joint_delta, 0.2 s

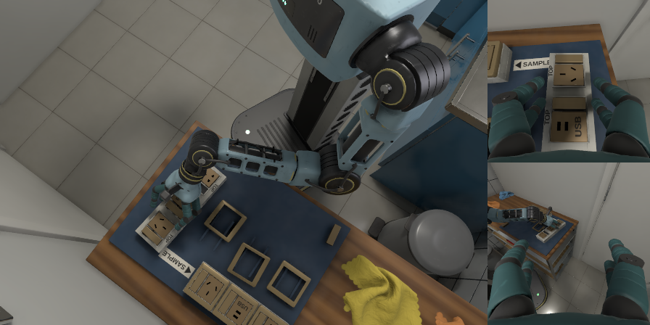R joints -11 43 53 133 -71 93 -121, 359 -300 409, 52 70 -49, 82 -57 5, 112, tips 19 -66 131, 19 66 131, -19 66 131, -19 -66 131. L joints 15 14 -39 97 -16 -77 149, 545 146 74, 64 22 -74, 32 -95 -1, 69, tips 19 43 131, 19 -43 131, -19 -45 131, -19 45 131. Torso joints 736. Base. Camera 463 343 987, -15 -23 -96, -86 51 2

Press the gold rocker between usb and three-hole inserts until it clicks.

R500500500500500500501500 L502521501534515470488501t500500500i500500500m500500500r500500500 B500500500
